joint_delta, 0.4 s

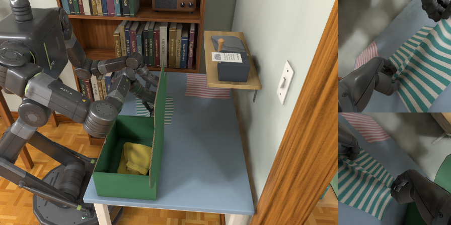R joints 65 16 -90 101 25 -82 84, 450 31 830, 2 0 -100, 100 10 2, 0, tips 16 44 121, 21 58 125, 4 57 124, -12 54 121, -28 57 109. L joints 8 19 -8 108 20 -73 2, 456 227 774, 1 0 -100, -98 21 -1, 26, tips 16 -32 122, 21 -71 125, 4 -74 124, -12 -73 121, -28 -76 109. Torso joints 310. Base. Camera 526 -984 1623, 1 78 -62, 100 0 1

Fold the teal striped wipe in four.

Rt500508497i499492498m500499500r500500500 L500501499497505503495508t499507502i500500501m501501501r500506500l500506500 B500500500
